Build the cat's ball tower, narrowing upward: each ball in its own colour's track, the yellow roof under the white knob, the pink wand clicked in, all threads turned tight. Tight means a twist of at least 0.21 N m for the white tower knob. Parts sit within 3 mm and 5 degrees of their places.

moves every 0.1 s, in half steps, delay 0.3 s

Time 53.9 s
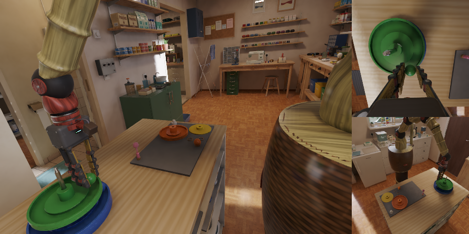C521 R426579353500600500539500592032e500435339

R504530501
R502520500
R504514501
R504510501500500500515
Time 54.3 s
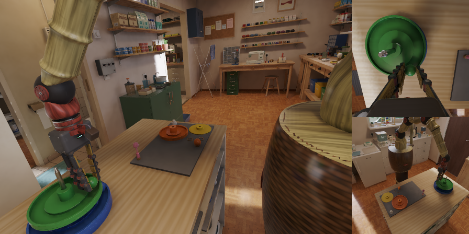C521 R426584353500600500539500592032e498438339

R504502501
hold
hold
hold
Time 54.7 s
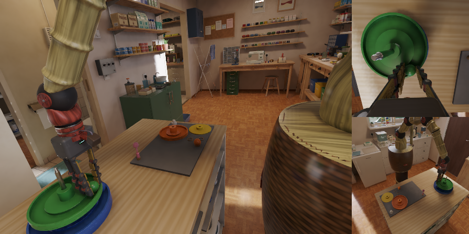C521 R426587353501600500539500592032e497441339

hold
hold
hold
R504464503
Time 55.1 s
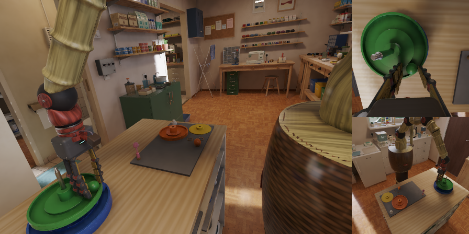C521 R426587353500600500539500592048e497441339

R510434512
R524428543500500502500
R545446574
R551466593
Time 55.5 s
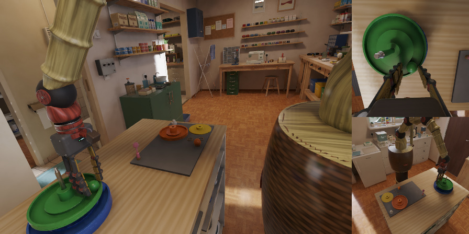C521 R426583354500600500539500592048e498439339

R552480598
R554492598
R553494596
R555498594
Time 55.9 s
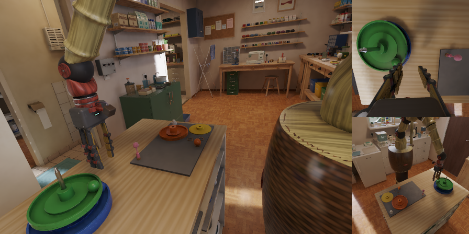C521 R435573370499600500539500592048e506430346

R557498597502500498503
R556502599
R554504598500500500504
R555506596
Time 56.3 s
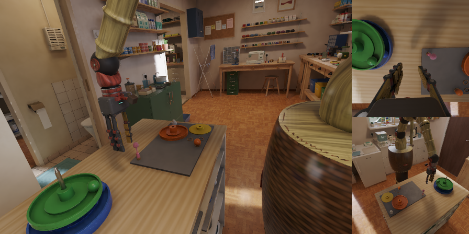C521 R446573391500600500539501592048e512428357

R555508596502500500504
R555510596
R555512596
R555514596
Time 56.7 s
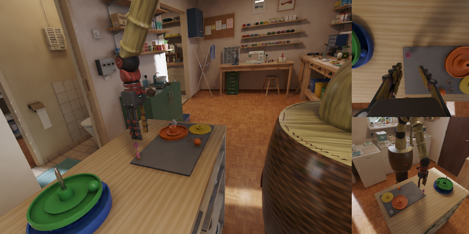C521 R458575412500600499539501592052e518429369

R553516596
R553516596
R553518594
R551520592
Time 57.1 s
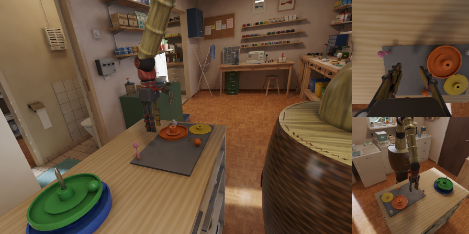C521 R469578434499600499538501592053e523434381

R548524587
R542526575
R533526559
R520524534
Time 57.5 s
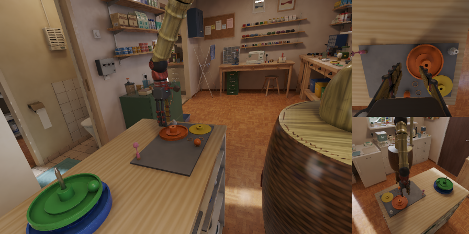C521 R480583455499600499538501592053e529441393

R510520512
R502510498
R501500496
hold
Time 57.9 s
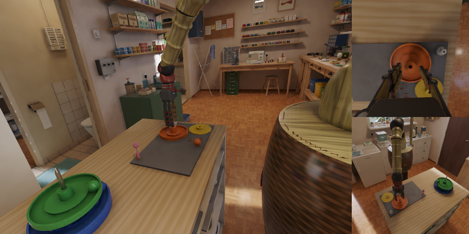C521 R486590466500600499538501592053e532449402

hold
hold
hold
R499496494
R497496493
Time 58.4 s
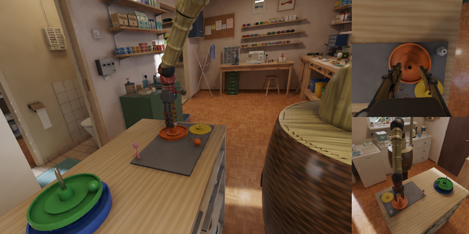C521 R486591466500600500539500592053e532450402

hold
hold
hold
R501516496
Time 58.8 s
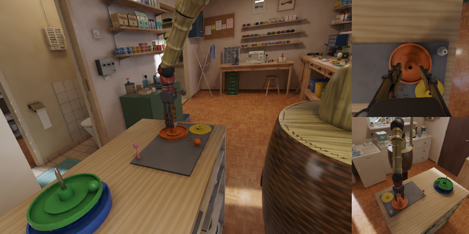C521 R486591466500600500539500592053e532450402

R499534494
R499538494
R498524498500500500474
R500516498
R503512496
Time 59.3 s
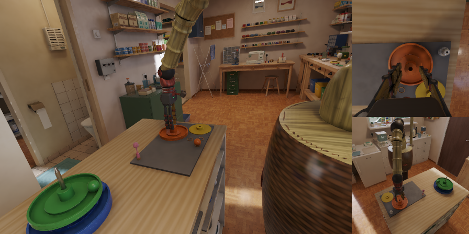C521 R486595466500600500539500592053e531453403

hold
R501498496
hold
hold
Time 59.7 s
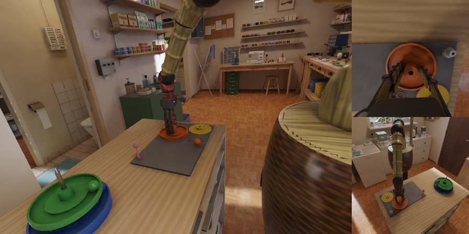C521 R486600466500600500539500592053e530457404

hold
hold
R494468489
R487440475
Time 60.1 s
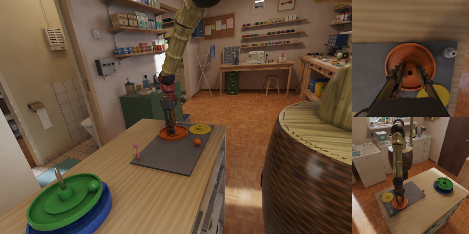C521 R486600466500600500539500592038e530457404

R472424456
R460428433
R451434425
R448442423
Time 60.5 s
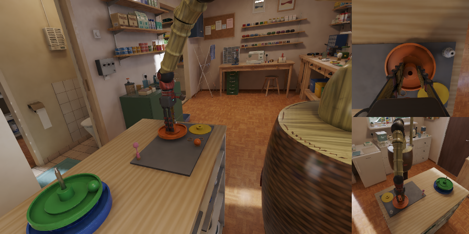C521 R484595464500600500539500592037e530452401

R448450421
R447452418
R447454416
R447454416
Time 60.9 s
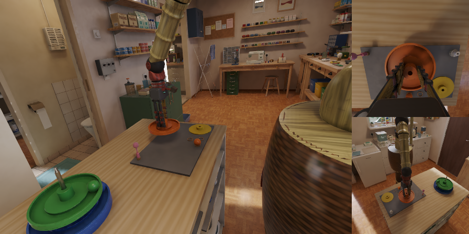C521 R474581448500600501539500592037e526440390

R447458414
R445458416
R445460416
R445462416
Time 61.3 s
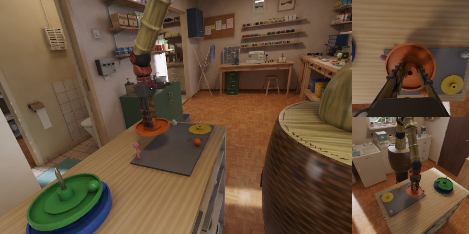C521 R462572431500600500539500592037e522432379

R447464416
R447466416
R447466416
R445466416
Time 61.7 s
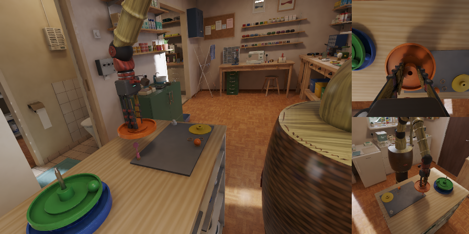C521 R450564412500600500539500592037e518426367

R445468416
R445470416
R447472416
R447474414
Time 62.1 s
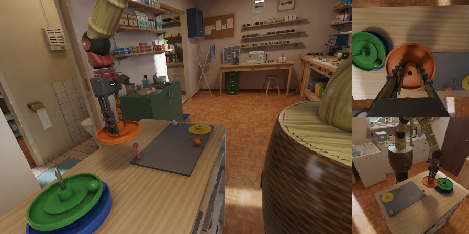C521 R438557393500600500539500592037e514424357

R445476414
R445480414
R445486416
R447492418
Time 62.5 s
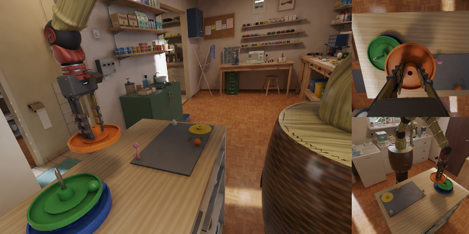C521 R425552375500600500539500592037e509424347

R457504428
R468512445
R483516470500500502500
R496518489
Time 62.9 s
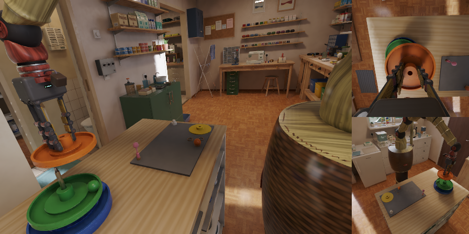C521 R412549356500600500539500592037e502427338

hold
R504500503
hold
hold
